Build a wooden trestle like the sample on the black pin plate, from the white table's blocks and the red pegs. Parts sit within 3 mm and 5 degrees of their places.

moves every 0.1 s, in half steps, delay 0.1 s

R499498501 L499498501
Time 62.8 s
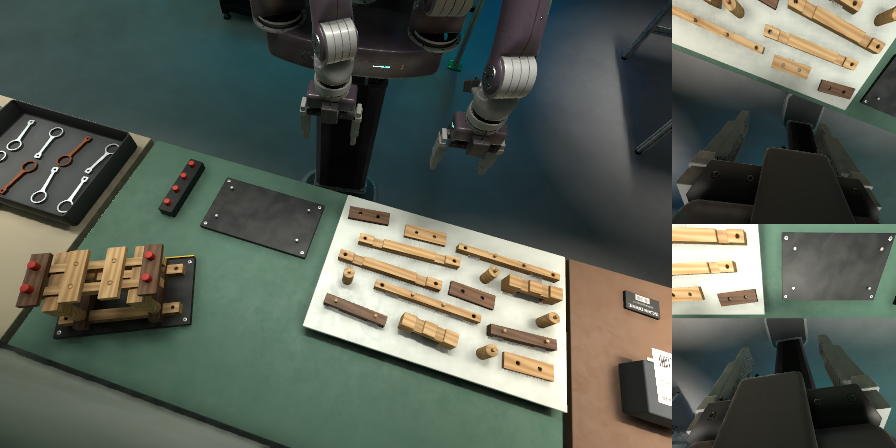C562 R502650386500600500401500511094e486535421 L571650368500600501401500512094e567537409

B501501496
B504504487
B508509474
R500500500 B512513461
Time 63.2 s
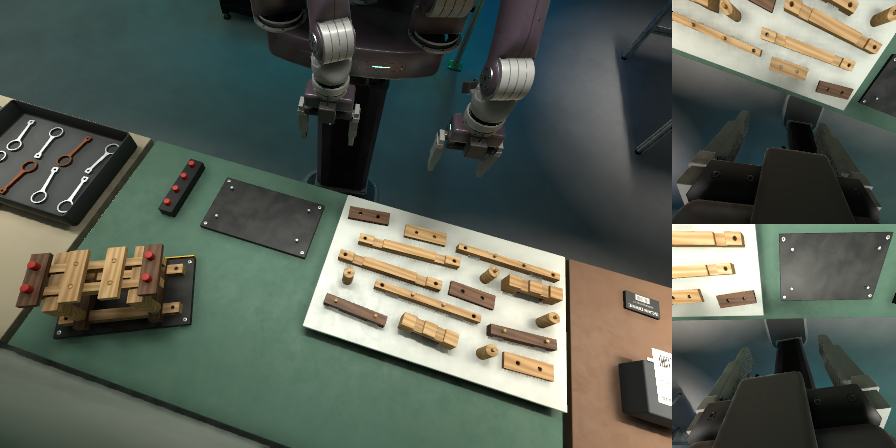C562 R500650385500600500401500514094e486535421 L569649365500600501401500514094e567537407

B516516449
B520519439
B522522432
B523523428
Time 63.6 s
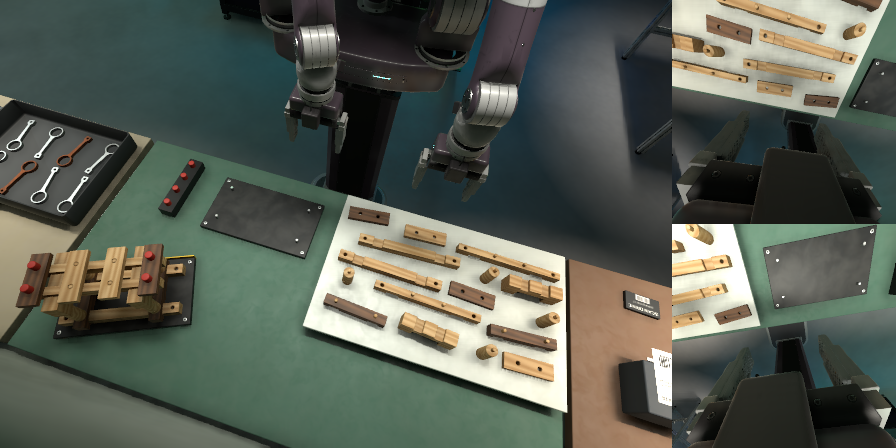C562 R493650380500600500405500530094e485535419 L558649350500600501405500530094e563537393

B524523425
L499498504 B524523425
B523522427
B522521433
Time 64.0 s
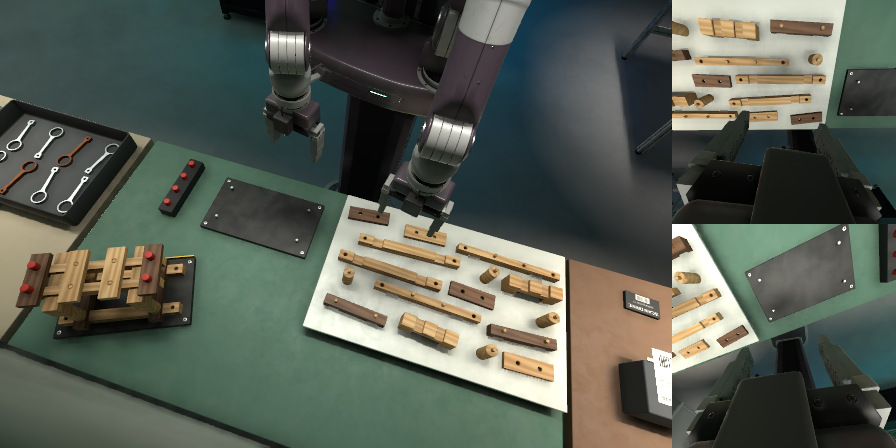C562 R482650376500600501414500550094e483535416 L538650332501600501414500551094e553537374

B519519440
B516516450
B512512461
B508508474
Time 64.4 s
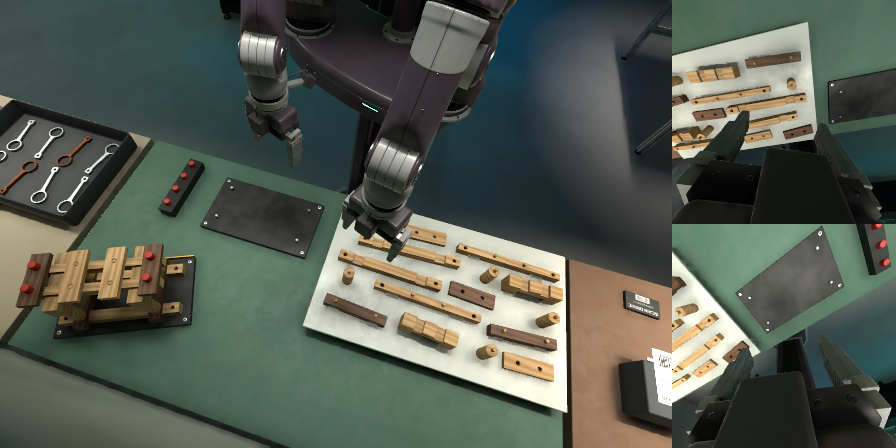C562 R473650375500600501423500564094e480535414 L521650321501600501424500565094e541537360

B504504487
hold
hold
hold
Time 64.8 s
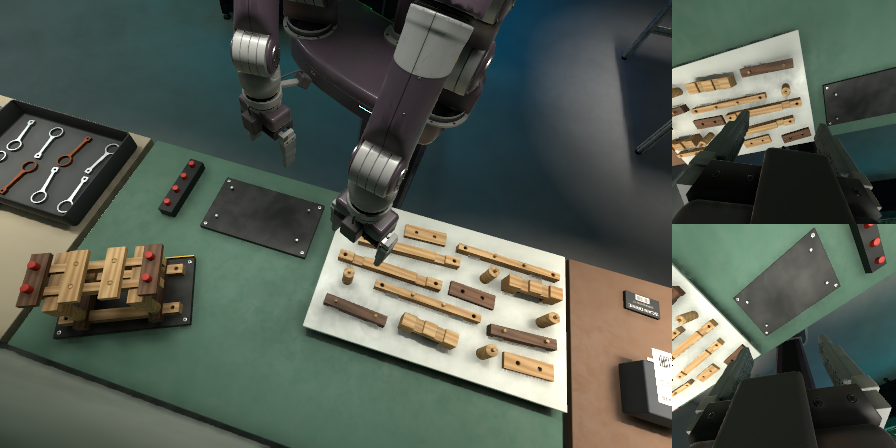C562 R471650375500600500426500567094e479535413 L517650320501600501426500567094e538537357

hold
hold
R488498505500498500500 L503502503500496500500
R474498512500494500500 L507506507500490500500
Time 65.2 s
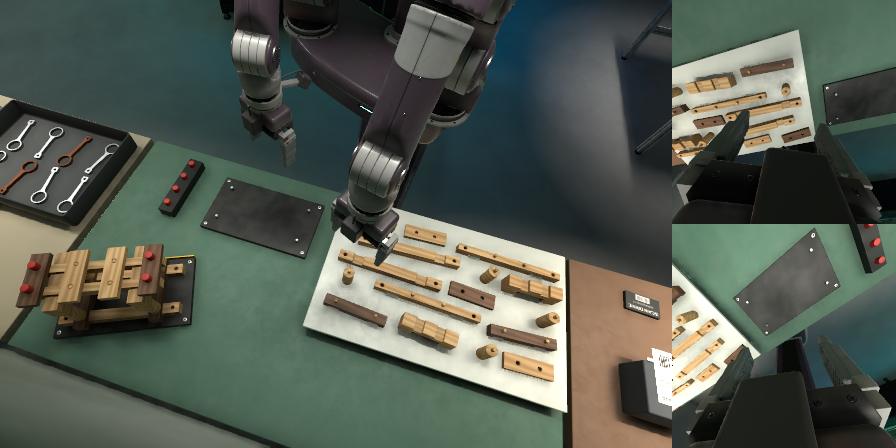C562 R471650375500600501426500567094e479535413 L517650320501600501426500567094e538537356

R452498521500490500500 L512512511500482500500
R428496527499486501500 L516518512499474501500
R410494533499482501500 L521522513499468501500
R400494535500478500500 L523524513497464500460
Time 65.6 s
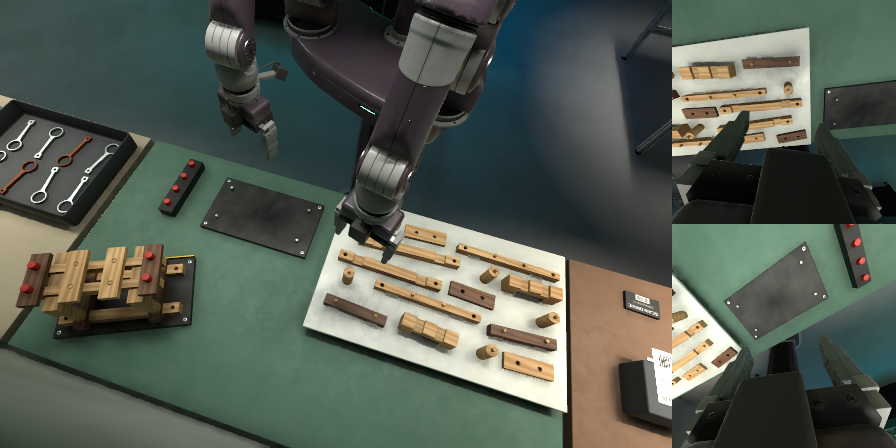C562 R458650379500600500420500560094e474535415 L520653322500600500416500554094e538538355

R396494536501478501500 L525526514499464499460
R397492538500478503500 L525526514500464500460
R397492538500478503500 L525526514500462500475
R397492538500480503500 L525526514500462500500
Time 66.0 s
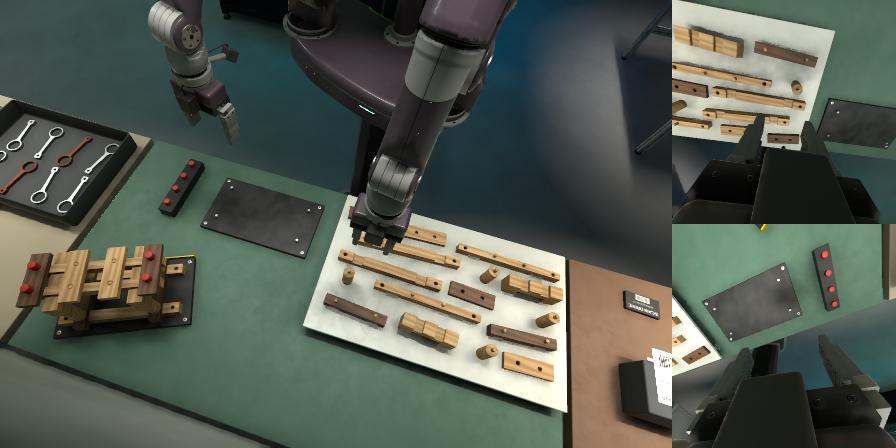C562 R436648386501600500411501546094e463536420 L525659324500600500404500529039e539540353

R396492536500480503500 L525524514500464500500
R396494536502478504500 L525524514500464500500
R397498538502478504500 L525526514500464500500
R397502538501478501500 L525526514500464500500
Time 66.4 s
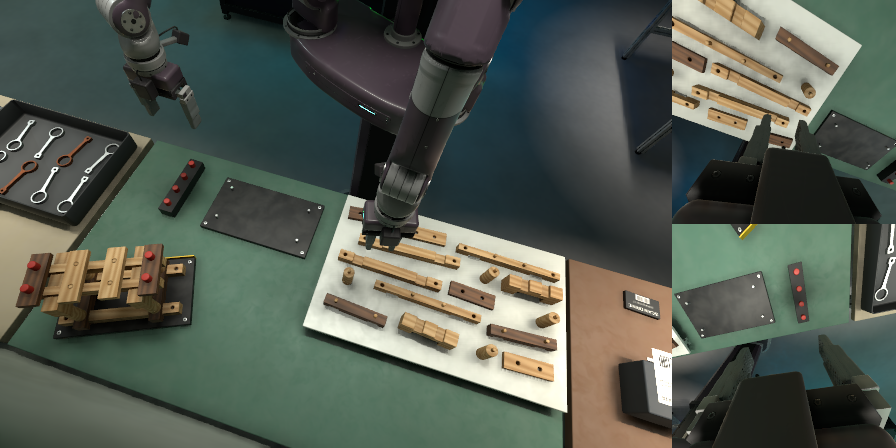C562 R414647393501600500405501531094e452539424 L530665327500600500400500501036e540543350

R397504538501478501500 L526526513500464500500
R399508536500480503500 L526526513499462499500
R406512534500480503500 L525526514499462499500
R414512531500482503500 L526526515500464500500
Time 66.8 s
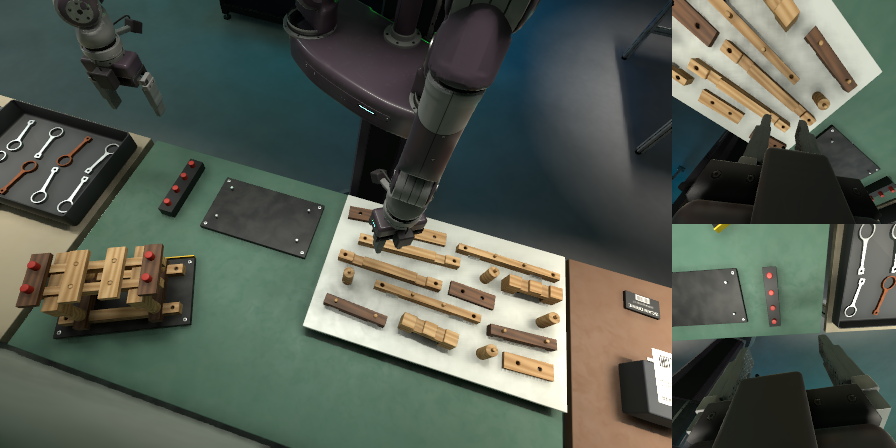C562 R392649400501600500401501516094e439546427 L535671330500600500404500473036e541546347

R429512526500486503500 L526526513500464500500
R446510519500488503500e479524503 L526526513500462500500e512524492
R464506514500492503500e485516502 L526526513499462501500e516526500
R481504510501496501500e486516501 L526528513499464501500e517528505
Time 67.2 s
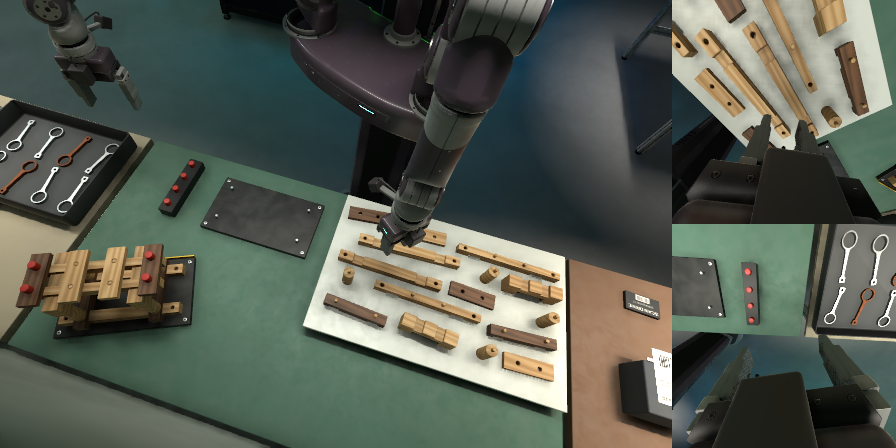C562 R377651405501600500400501505094e430554429 L540678332500600500415500447036e543551343

R492500506 L526528513500464500500e515528495
R499498501 L526528513500464500500e512526481
L526530513500464500500e511526472
L528532514500464500500e514530469
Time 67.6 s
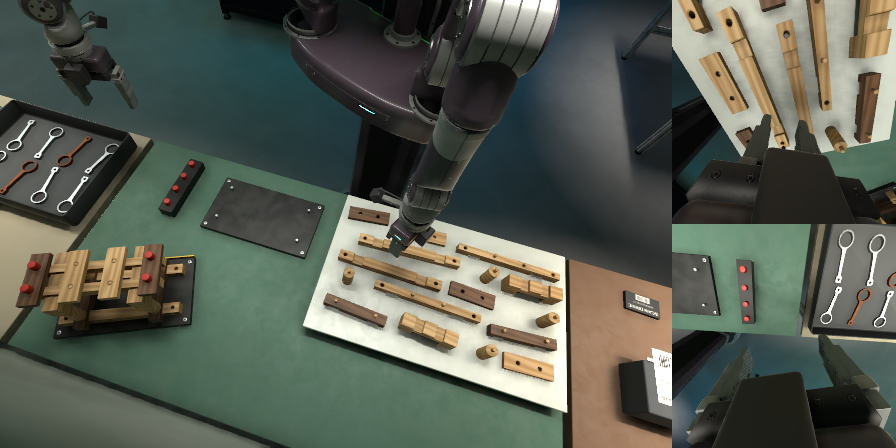C562 R375652406500600500400500504094e428556429 L546684335500600500433500426036e547557342

L526532515500462500500e514532472
L525532514497462500500
L523530513497466500500
L522526511500470500500
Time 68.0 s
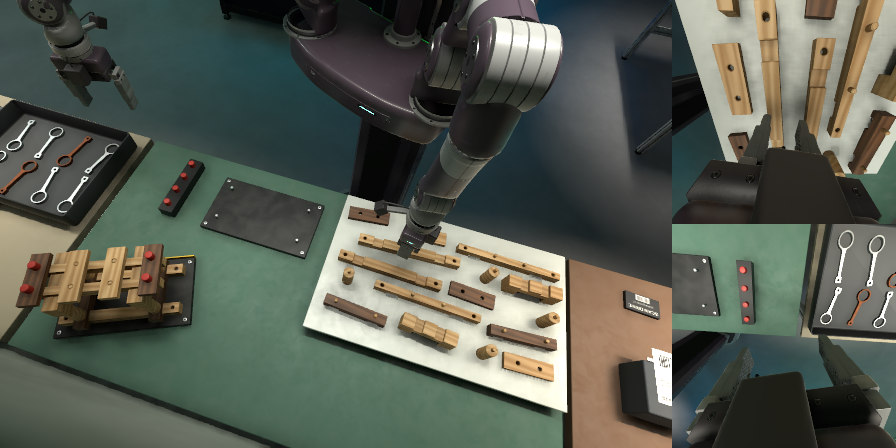C562 R375652406500600500400500504094e428556429 L551691338500600500456500410036e550564337

L518522510501476499500
L515516508500480500500
L510510506500486500500
L504506504500492500500
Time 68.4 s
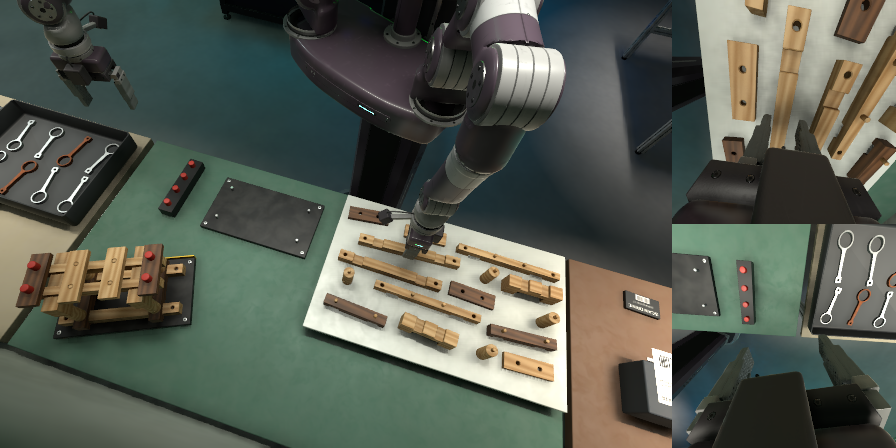C562 R375652406500600500400500504094e428556429 L554696339500600501473501404036e554569334

L503502503
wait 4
L501498501
R503496503
hold
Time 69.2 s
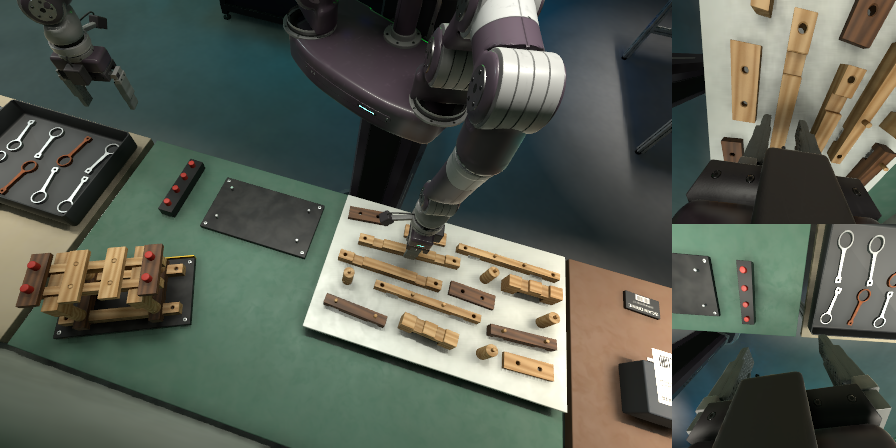C562 R375652406500600500400500504094e428556429 L555697340500600501475501403036e554570334

hold
hold
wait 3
L503506503
L503516505499500501500
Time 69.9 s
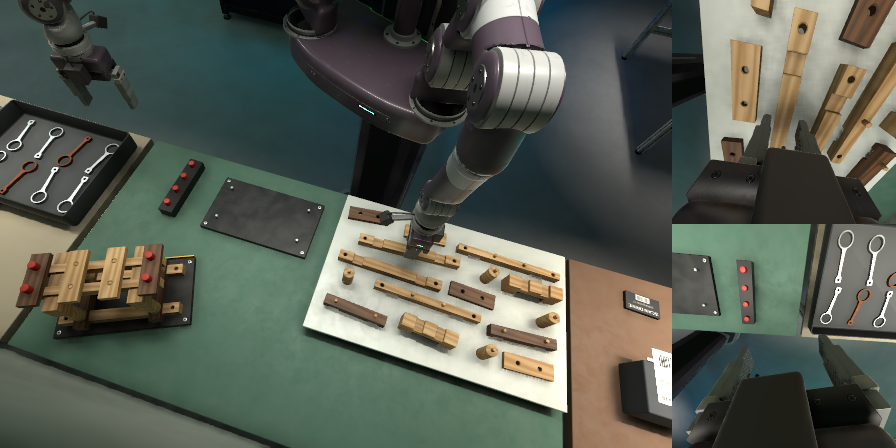C562 R376652406500600500400500504094e428556429 L555697340500600501475501403036e554570334

L503530505
L503538503
L501528501
L501512501
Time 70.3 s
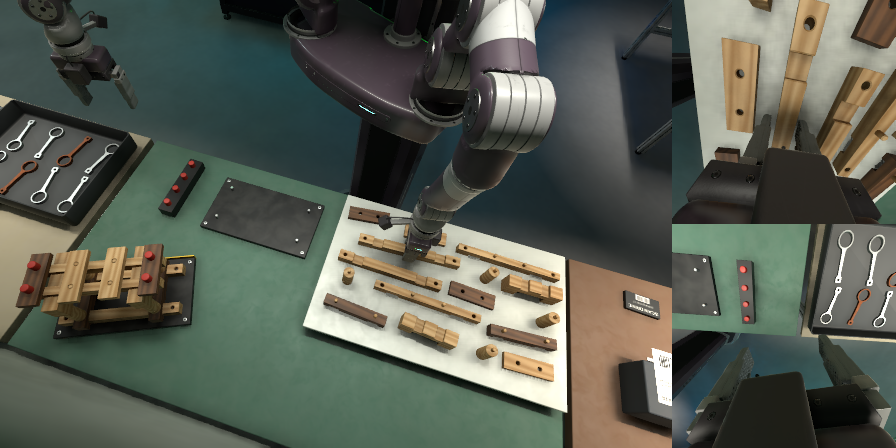C562 R376652406500600500400500504094e428556429 L555703340499600500475500403036e555576331

hold
L501500501
L501498501500500500480
hold
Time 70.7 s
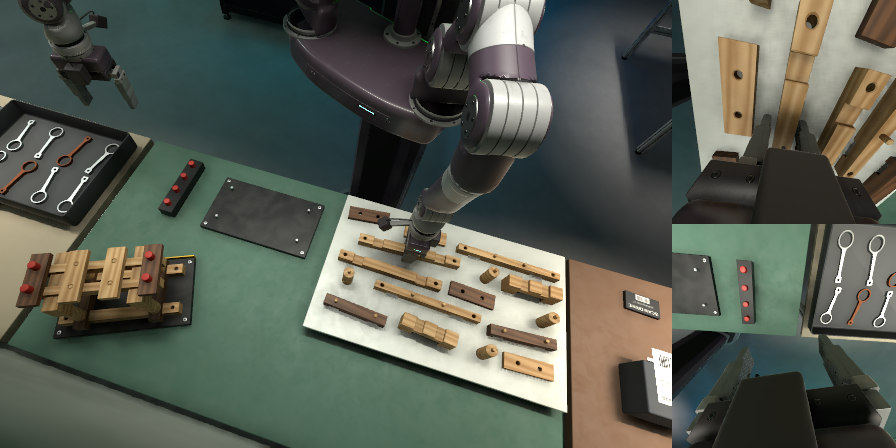C562 R376652406500600500400500504094e428556429 L555705340499600500475500403036e555578331

hold
hold
L499496501
L492486503
L479472506500500500490
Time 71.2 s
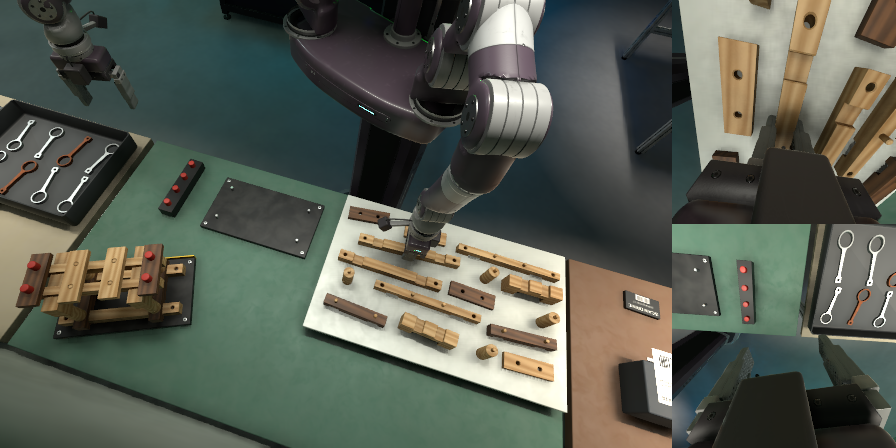C562 R376652406500600500400500504094e428556429 L555704340500600500475500403024e554578331

L458468511500502500500
L443470514
L444480512
L454490510
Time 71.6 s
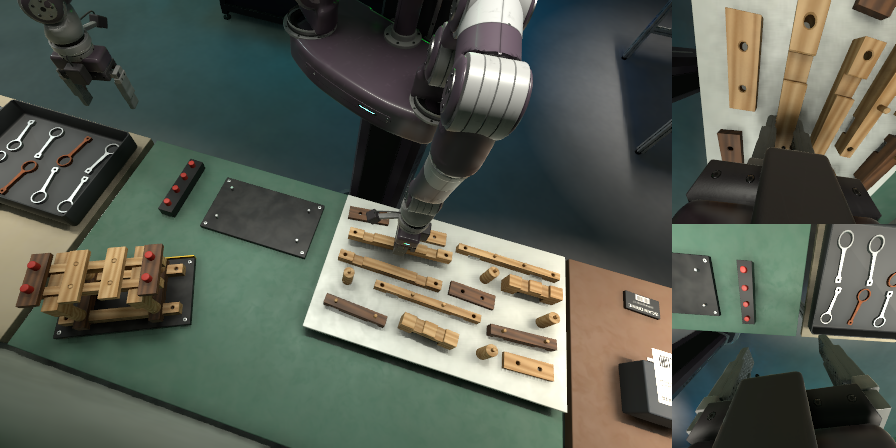C562 R376652406500600500400500504094e428556429 L547698342501600500474500403023e544572335

L473496506
hold
hold
hold
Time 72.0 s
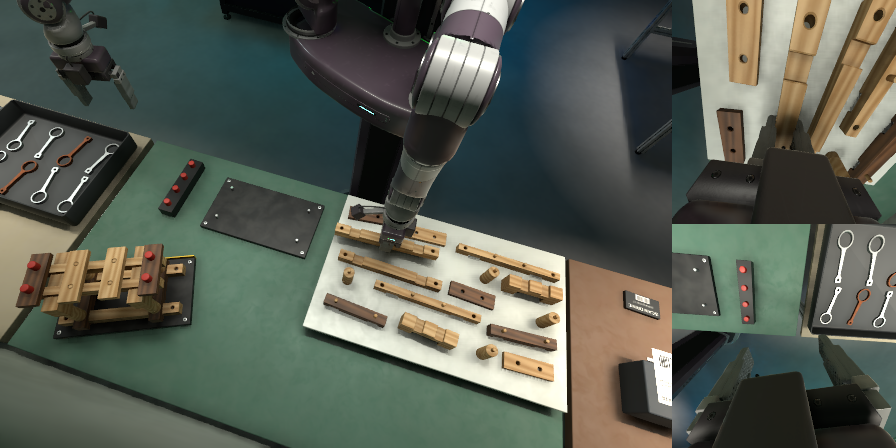C562 R375652406500600500400500504094e428556429 L540697343500600500474500403023e538571337

L489496504
L473496506
L447492512
L423490518499502501500
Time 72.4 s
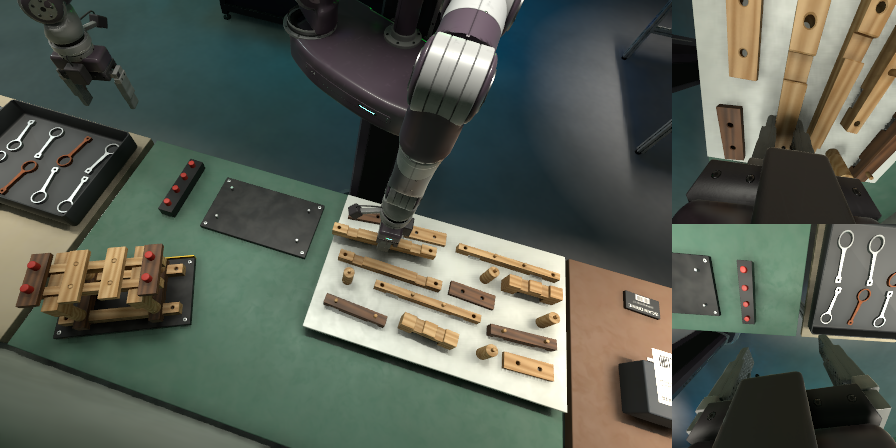C562 R376652406500600500400500504094e428556429 L537697343500600500474500403023e535570338

L405488520
L396488521
L392488522
L392488522503502503500
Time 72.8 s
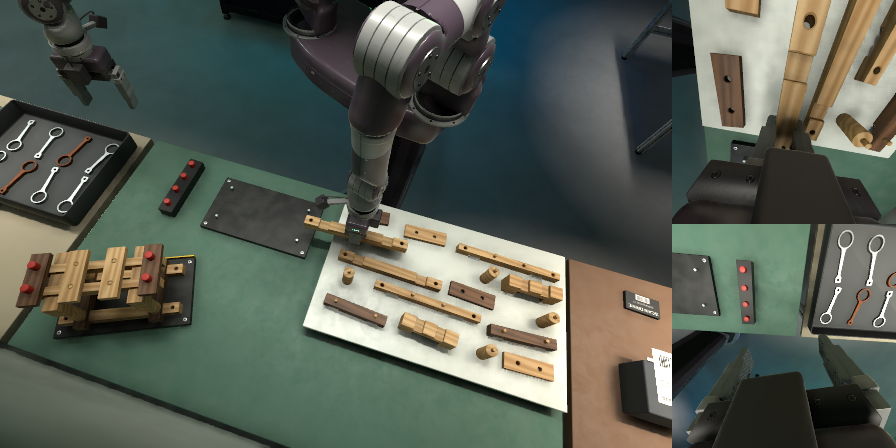C562 R375652406500600500400500504094e428556429 L518695347501600499473499404023e518568349

L394488521
L392488520
L389490520499502501500
L389496523
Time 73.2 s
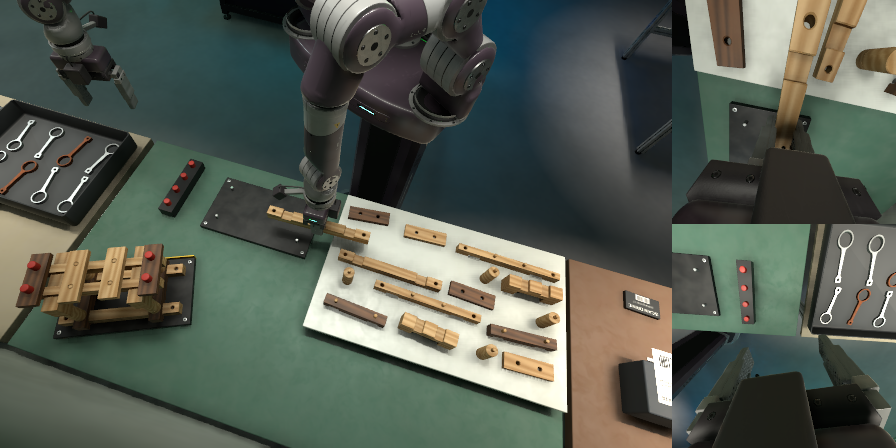C562 R375652406500600500400500504094e428556429 L495693351501600500472500404023e506568359

L392502522500502503500
L394508521
L401512519
L409514518500502503500
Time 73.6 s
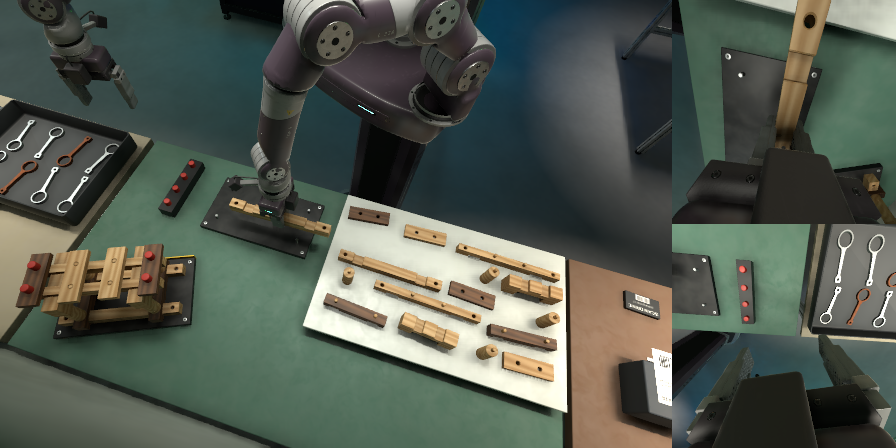C562 R375652406500600500400500504094e428556429 L471694356501600499471500404023e496573367

L426512515502502504500
L443508511
L462504507
L479502503
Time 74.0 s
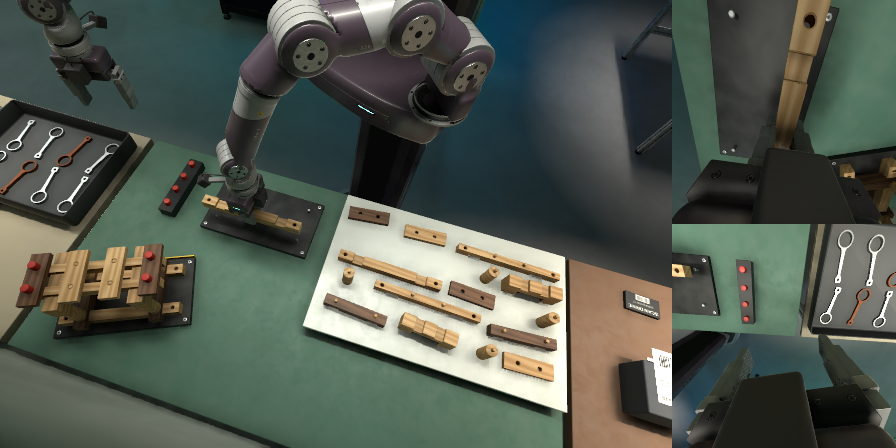C562 R375652406500600500400500504094e428556429 L454697359500600500471500404023e490581370

L492500501
hold
hold
hold
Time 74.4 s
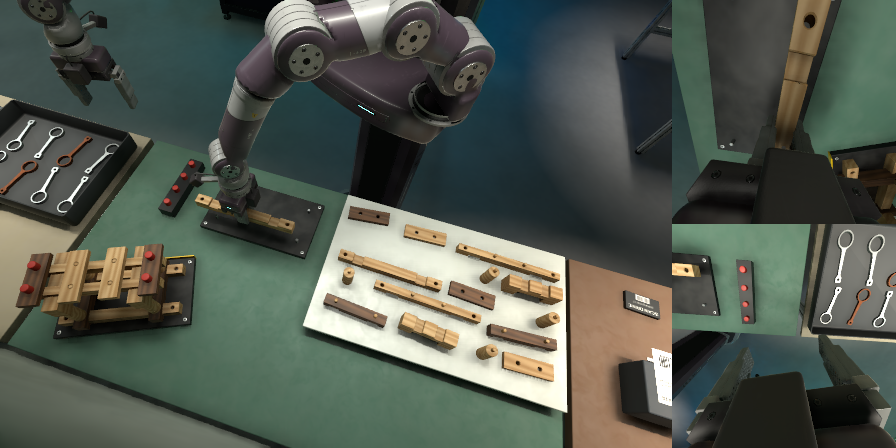C562 R375652406500600500400500504094e428556429 L451698359499600500471500404023e489583371

hold
hold
hold
L504496498
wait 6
L511502496
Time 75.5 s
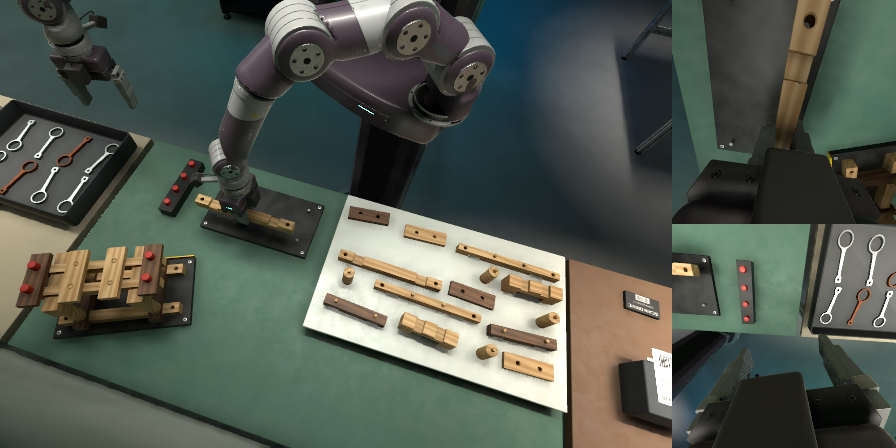C562 R375652406500600500400500504094e428556429 L451698359499600500471500404023e489583371

L518508492
L522514490
L525522490
L521532492
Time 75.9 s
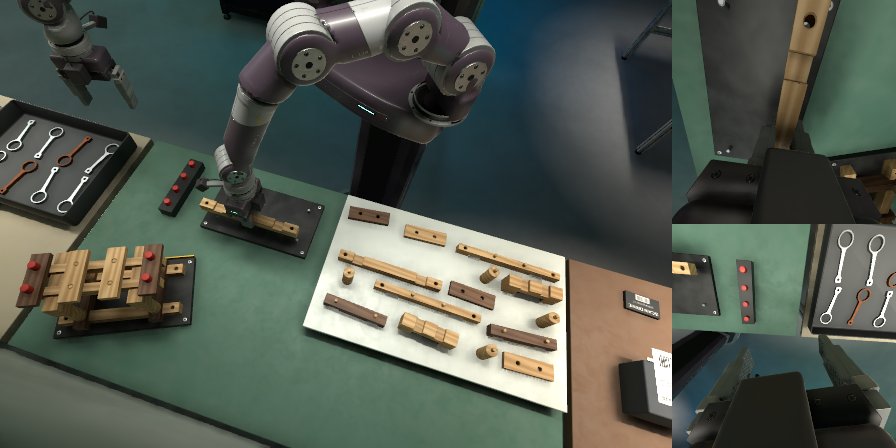C562 R375652406500600500400500504094e428556429 L454700357499600500471500404023e489583369

L512538495499502499500
L507532498
L503520500500500500500
L503514500
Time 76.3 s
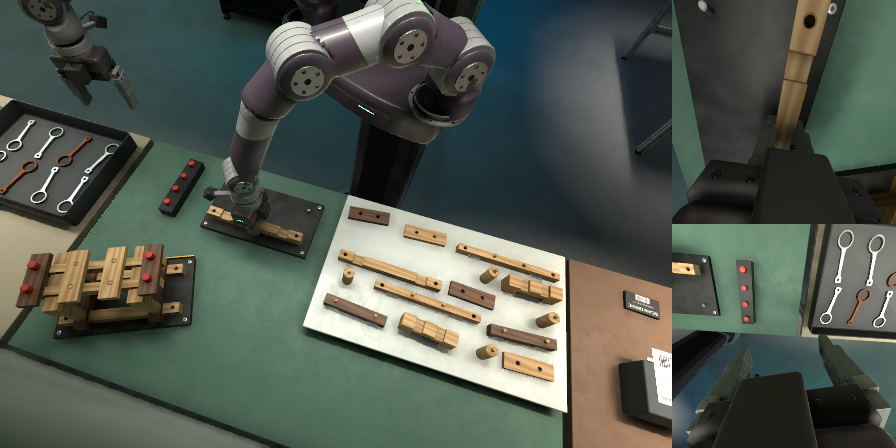C562 R375652406500600500400500504094e428556429 L456708356500600500470500405023e489590368

L503514500
L503510500
L504506501
L503502500
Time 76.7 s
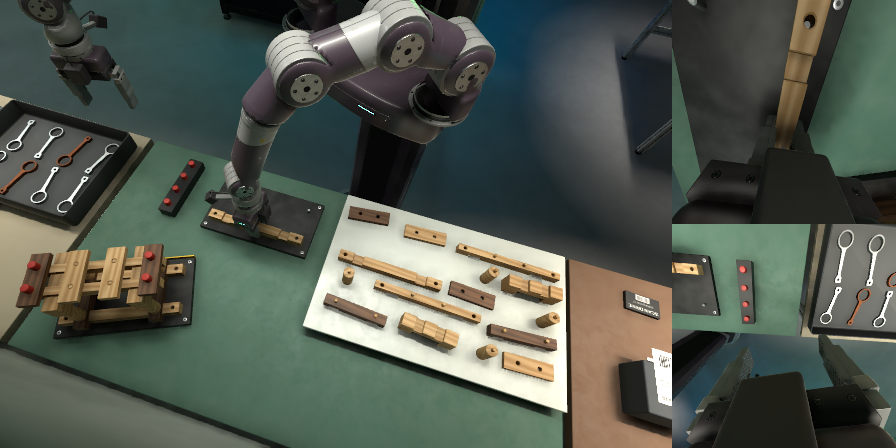C562 R375652406500600500400500504094e428556429 L456711356500600500470500405023e488593368

L503500500
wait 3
L503500500501500501515
L503500500501500501512
hold
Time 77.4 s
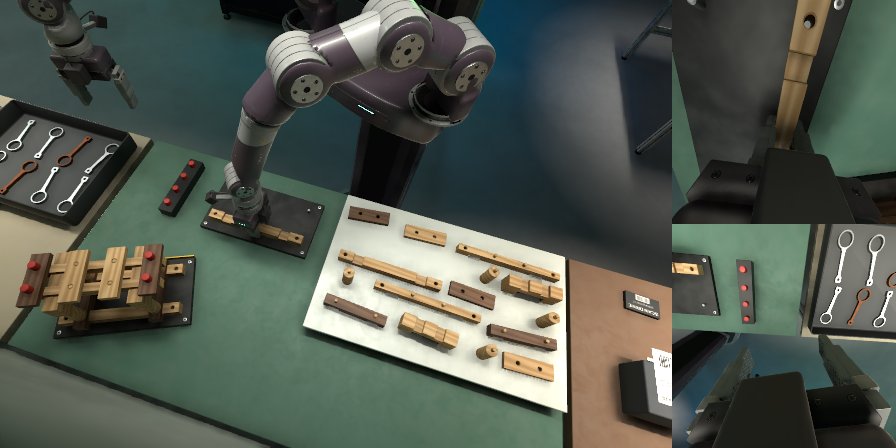C562 R375652406500600500400500504094e428556429 L457711356500600500470501405035e488593368

hold
L503494500
L503482500
L508462499
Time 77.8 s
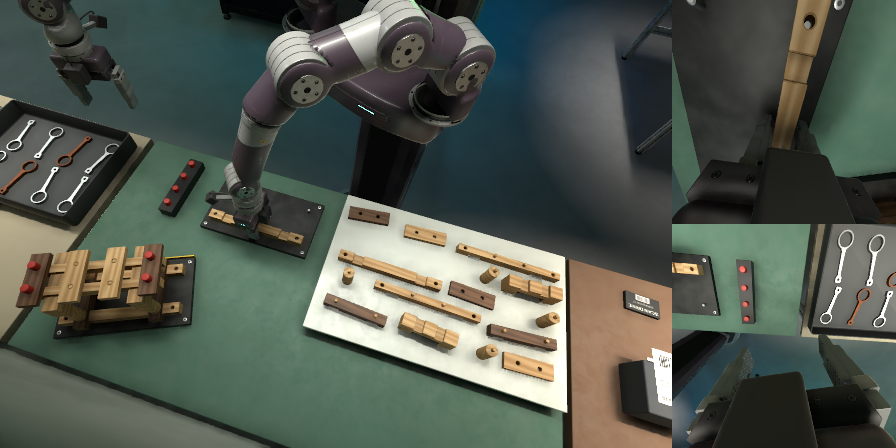C562 R375652406500600500400500504094e428556429 L457711356500600501470501405035e488593367

L520446496
L542446486499500499500
L571460474
L590474467
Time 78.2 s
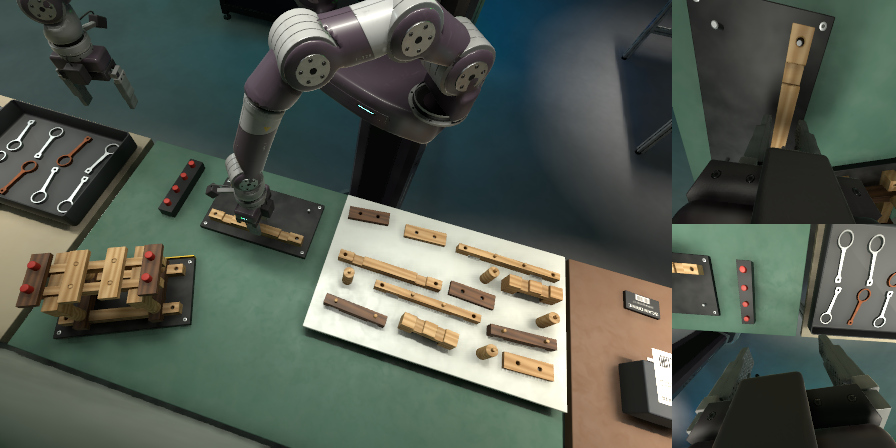C562 R375652406500600500400500504094e428556429 L459703355499600500470500405035e491583367

L601480464
L605482462
L605482462499502499500
L605482462
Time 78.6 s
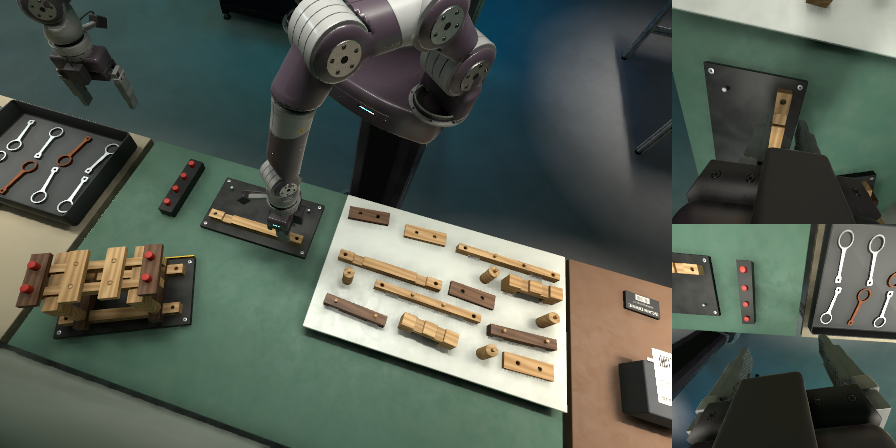C562 R375652406500600500400500504094e428556429 L478697349500600500470500405035e501573359

L607482464
L607486464
L608490462
L608496462
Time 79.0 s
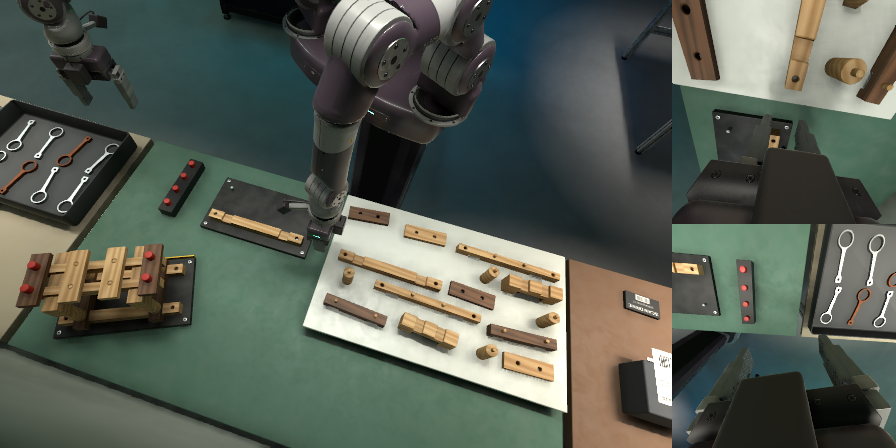C562 R375652406500600500400500504094e428556429 L503693340499600500469500405035e513567350

L607502461
L603506462
L596508464501502499500
L582508468
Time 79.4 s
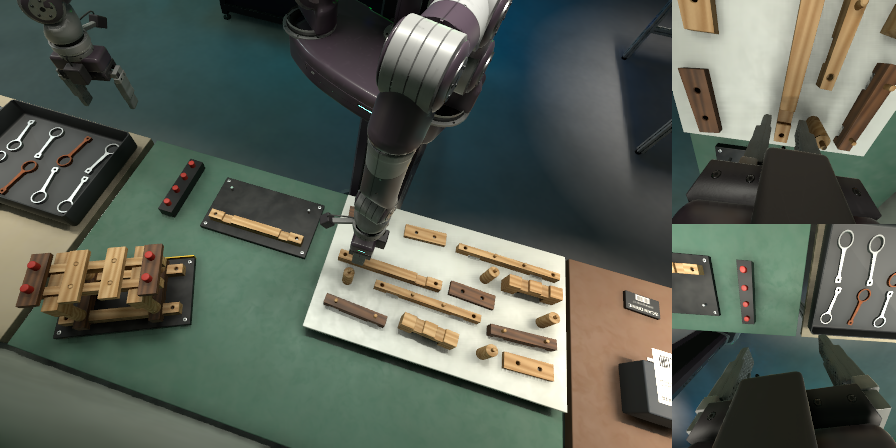C562 R376652406500600500400500504094e428556429 L526694333499600500469500405035e529567338

L566508473
L548506479500500500500
L530504484
L515502489
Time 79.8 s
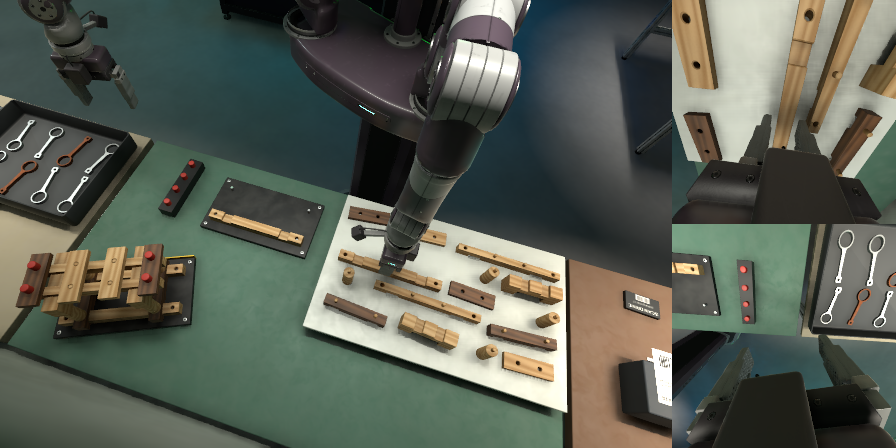C562 R376651406500600500400500504094e428556429 L540696328499600501468501405035e542569332

hold
hold
hold
L503498503
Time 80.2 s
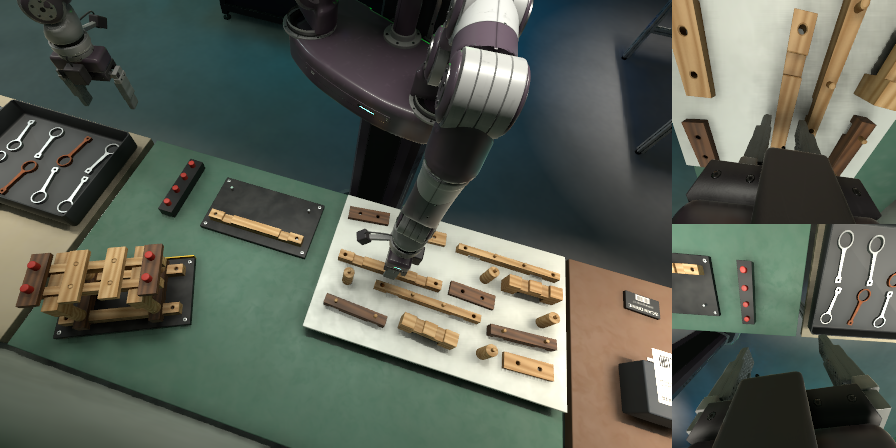C562 R376652406500600500400500504094e428556429 L542696326499600501468500405035e544570332

hold
hold
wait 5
L500500503
hold
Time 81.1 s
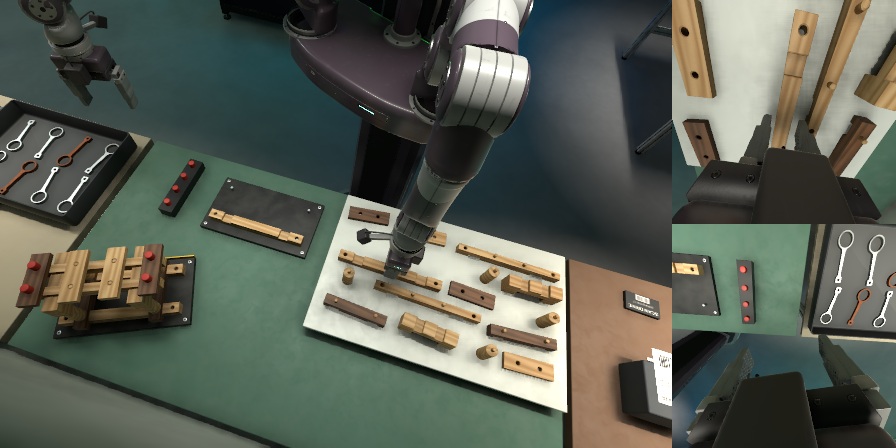C562 R376652406500600500400500504094e428556429 L542696327499600501468501405035e544570332

hold
hold
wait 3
L501508501
L501518501
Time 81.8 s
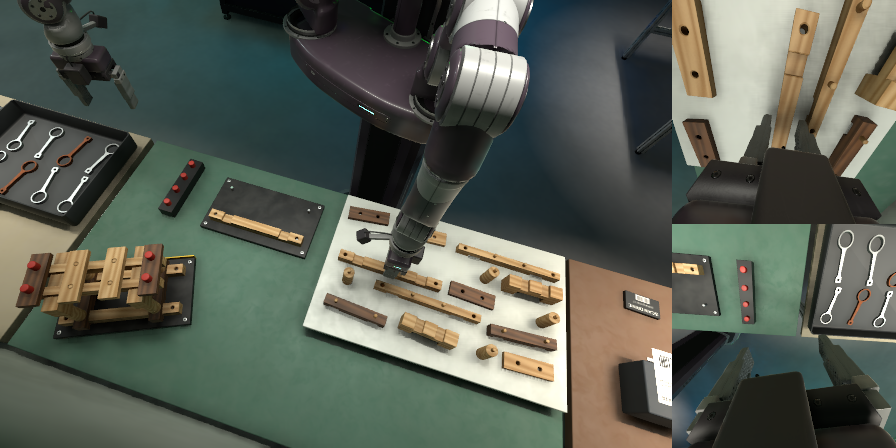C562 R376652406500600500400500504094e428556429 L542697327499600501468500405035e544570332

Re497502500 L502530504499500499500e501534517
Re497502500 L501536501e501540520
L501526501e500530506
L501512501e500514500
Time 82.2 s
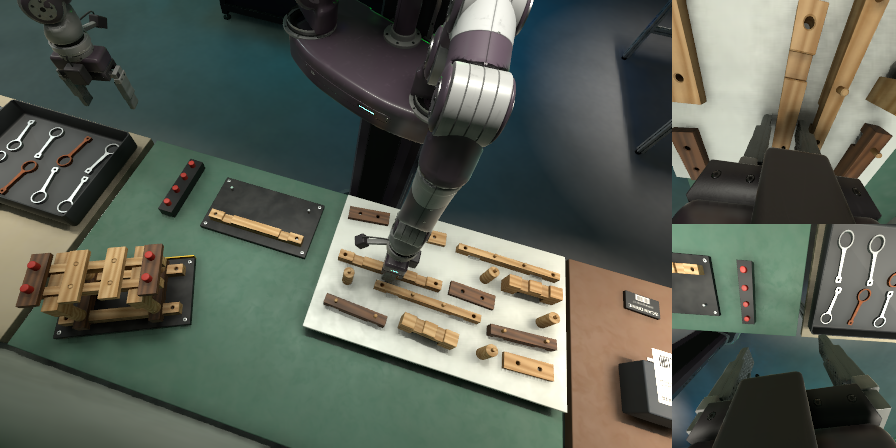C562 R376652406500600500400500504094e428556429 L542704327500600501468501405035e544576334

Re500502500 L501504501e499506501
Le499502499
hold
hold
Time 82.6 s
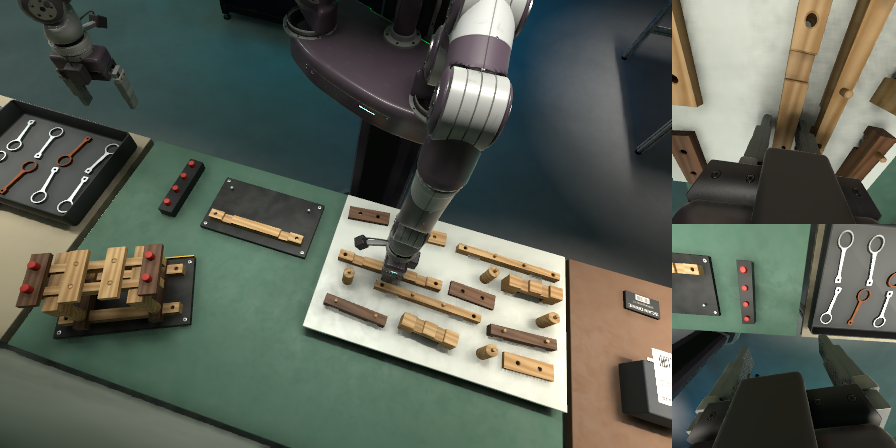C562 R376652406500600500400500504094e428556429 L542705327500600500468500405035e544578334

hold
L501498501500500500480
hold
hold
hold
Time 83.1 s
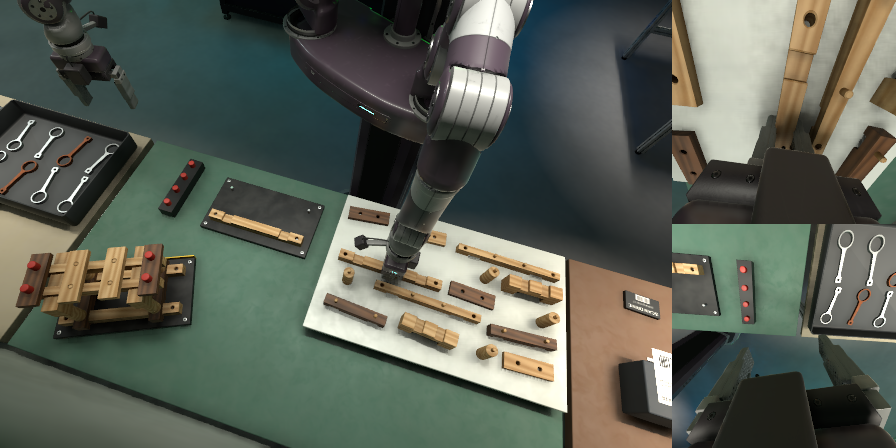C562 R376652406500600500400500504094e428556429 L542705327500600500468500405024e544578334

L496492504
L489480509
L476472519
L457472531
Re497502500 L451480537e458484532
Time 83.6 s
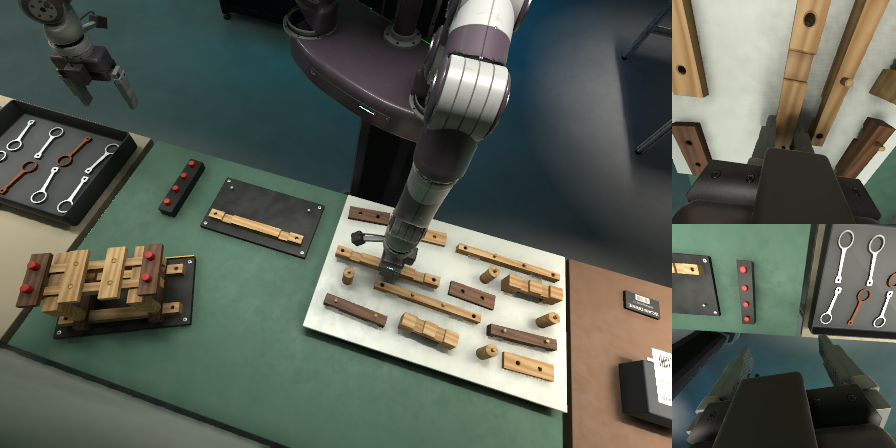C562 R376652406500600500400500504094e428556429 L539701329500600500468500405024e541575337

L457492534e463494526
L472498523e474500514
L488498511e488500505
Le497500500
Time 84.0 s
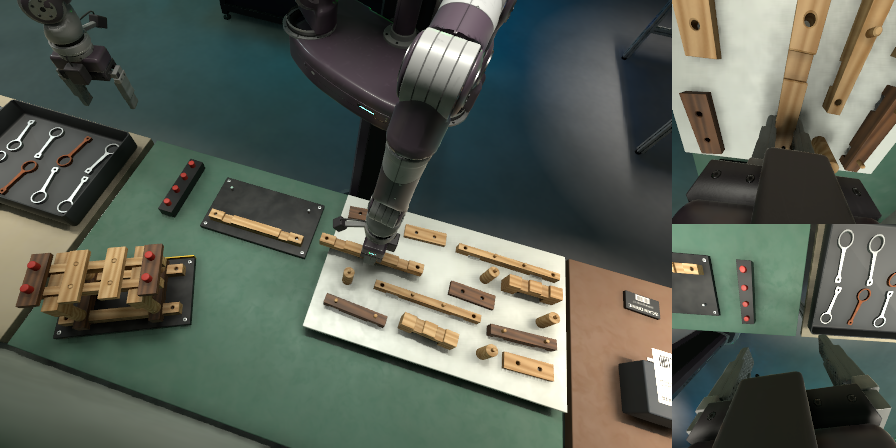C562 R375652406500600500400500504094e428556429 L530699335500600500468500405024e534573343

hold
hold
L493498507
L481498515
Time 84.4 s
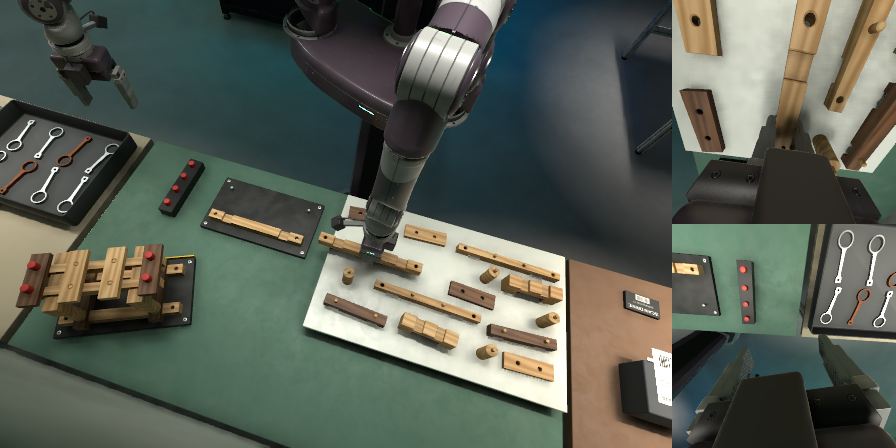C562 R376652406500600500400500504094e428556429 L529699335500600500468500405024e533572343

L462498528
L446498540
L431496548500498500500
L421494553
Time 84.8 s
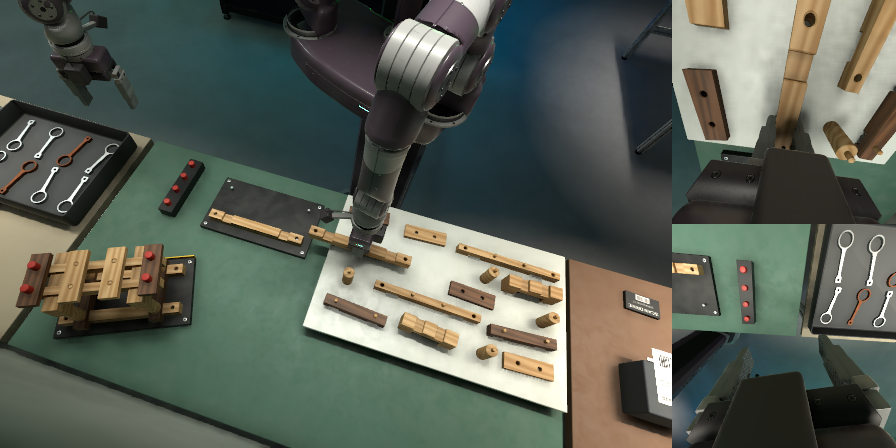C562 R376652406500600500400500504094e428556429 L522699341500600500468500405024e525572347

L416492556
Re499502499 L413492556e459500573
L413492556e475502577
Re500502500 L415490553e476506572
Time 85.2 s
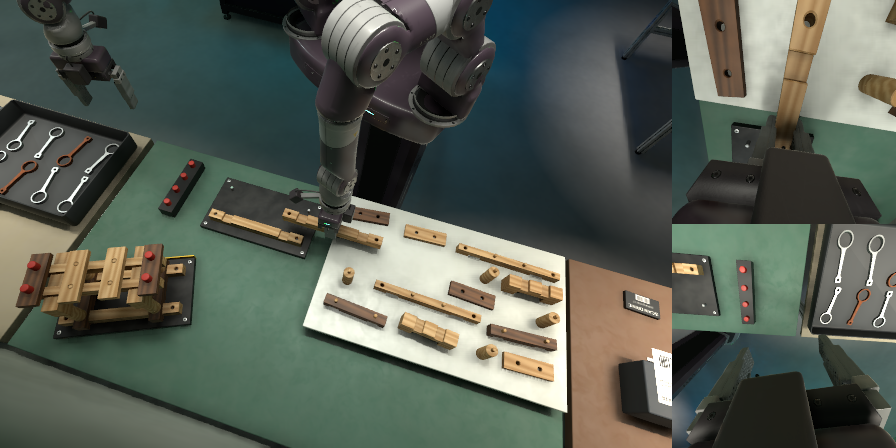C562 R375652406500600500400500504094e428556429 L504698353501600500469500405024e510572358

L417494558500500503500
L417500560
L419508559
L421512556
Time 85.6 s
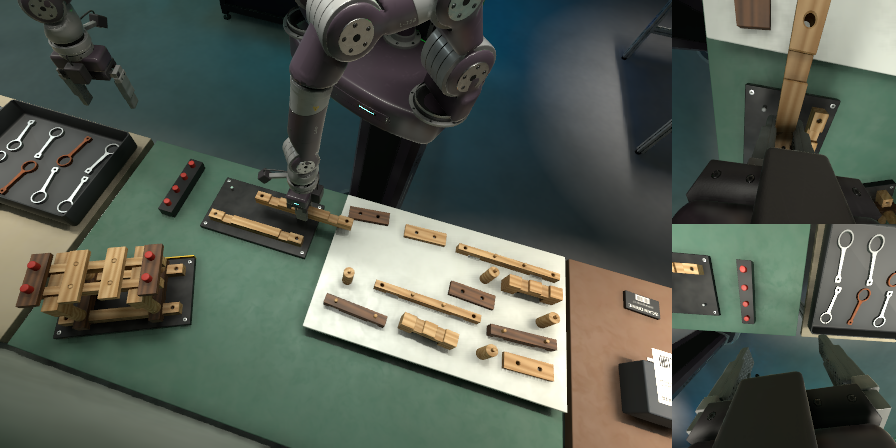C562 R376652406500600500400500504094e428556429 L486698364501600499469499405024e503574372

L428518551
L438522546501498501500
L451520537
L462516528
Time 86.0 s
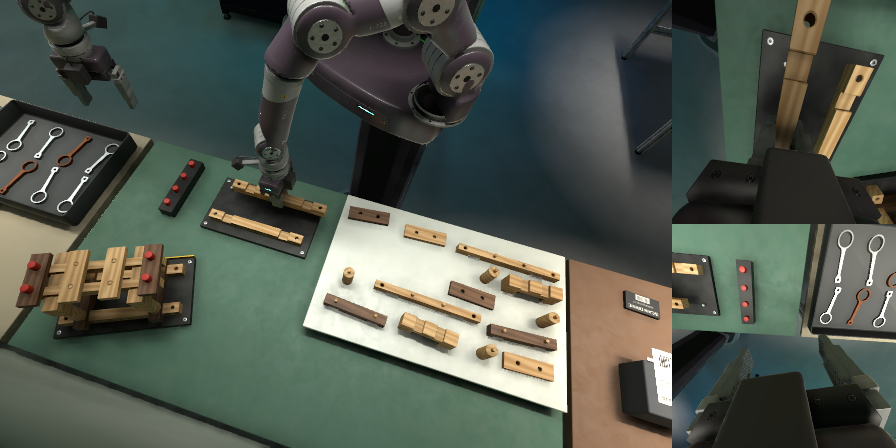C562 R375652406500600500400500504094e428556429 L470702375501600499470500405024e495581381

L474510517
L486506509
L496502504
hold
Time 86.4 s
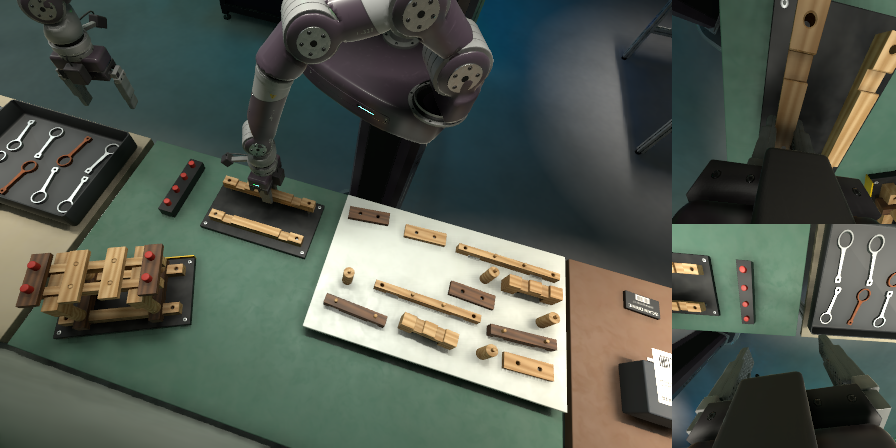C562 R375652406500600500400500504094e429556429 L463705379501600500470500405024e493585384

hold
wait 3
L504496498
hold
hold
